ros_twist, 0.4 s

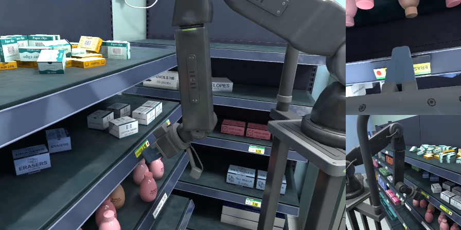R 325 -251 762, 66 -39 -64, 51 86 0, 0. Camera 405 380 1102, -21 -92 -33, -98 21 4

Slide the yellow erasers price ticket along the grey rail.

twist: {linear: {x: -0.013, y: 0.005, z: 0.008}, angular: {x: 0.01, y: 0.00, z: 0.00}}
gripper: {position: 0.040}
